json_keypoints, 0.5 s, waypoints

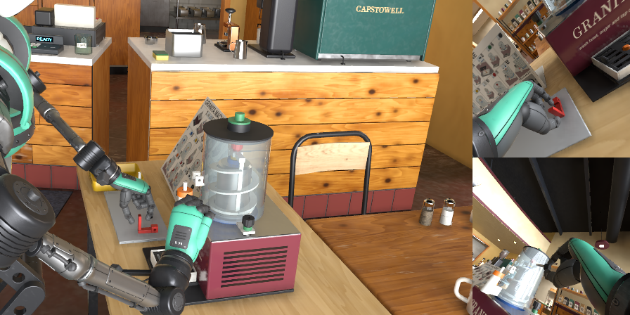R 414 -231 273, 55 82 -14, 8 11 99, 2, tips 15 36 124, 16 60 125, 7 45 62, -10 43 56, -22 42 51. L 379 175 53, 14 -1 -99, -99 -1 -14, 15, tips 15 -26 125, 15 -69 125, 6 -43 74, -10 -40 66, -21 -39 59. Base. Camera 117 -1238 790, 32 88 -36, 95 -32 8
{"right": {"points": [348.4, -329.6, 289.5, 413.3, -231.8, 262.1, 415.1, -229.4, 284.1], "thumb": [15.2, 35.7, 123.9], "index": [15.5, 60.5, 125.3], "middle": [6.7, 45.4, 62.2], "ring": [-10.1, 43.2, 55.7], "little": [-21.9, 41.7, 50.7]}, "left": {"points": [362.6, 176.3, 171.9, 361.6, 175.0, 50.6, 396.6, 175.3, 55.4], "thumb": [15.3, -25.5, 124.7], "index": [15.0, -68.5, 125.4], "middle": [6.5, -43.2, 73.9], "ring": [-9.6, -40.4, 65.9], "little": [-21.0, -39.3, 59.5]}, "base": [0.0, 0.0, 0.000]}

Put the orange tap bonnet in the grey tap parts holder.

{"right": {"points": [348.4, -329.6, 289.5, 413.4, -231.7, 263.3, 415.0, -229.5, 283.1], "thumb": [16.2, 47.3, 119.5], "index": [17.7, 47.7, 120.8], "middle": [6.6, 45.5, 62.2], "ring": [-10.2, 43.5, 55.5], "little": [-21.5, 41.7, 50.7]}, "left": {"points": [386.7, 125.0, 362.8, 367.7, 113.5, 242.3, 410.4, 137.3, 243.3], "thumb": [15.3, -16.8, 124.7], "index": [15.0, -76.7, 125.4], "middle": [6.1, -43.5, 73.6], "ring": [-9.7, -40.4, 66.1], "little": [-20.7, -39.3, 59.5]}}
